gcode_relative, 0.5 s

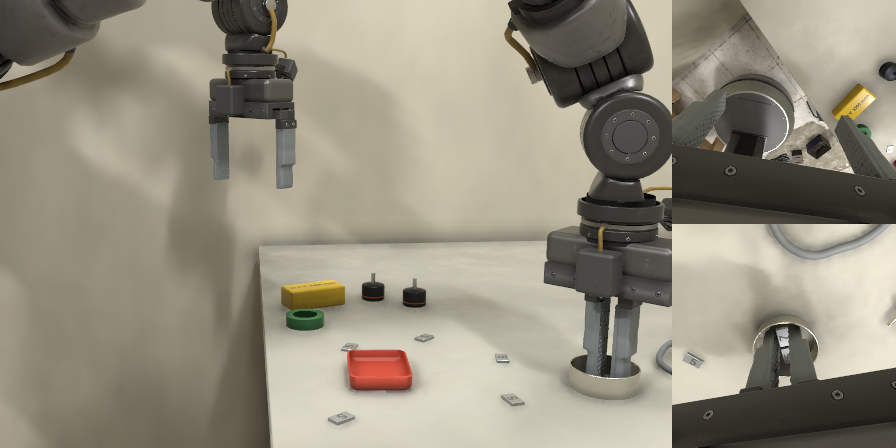R 496 -587 814, 0 0 -100, 1 -100 0, 11. L 519 -92 943, 0 0 -100, 0 -100 0, 110. Camera -164 -861 1071, 73 66 -18, 67 -74 1

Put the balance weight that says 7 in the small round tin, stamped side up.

T1 G91 G1 X0.3 Y-0.2 Z5.7 A0.0 B0.0 C-0.5 S26.0
